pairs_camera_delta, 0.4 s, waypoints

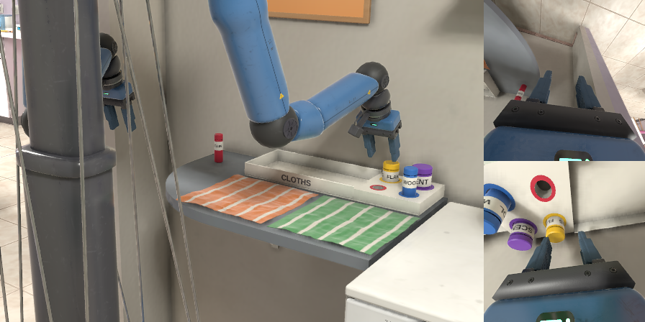R 352 -21 1667, 25 76 61, -82 -17 55, 53. L -318 -95 1783, 14 83 54, -86 -16 48, 48. Base. Camera 569, 1 -96 -29

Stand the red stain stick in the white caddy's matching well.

R: position x=-130 y=-32 z=+61 rotation rx=+0.1 ry=-5.8 rz=-1.5 grip=-3 | L: position x=+0 y=+0 z=+0 | base forward=+0 left=+0 turn_left=+0.0
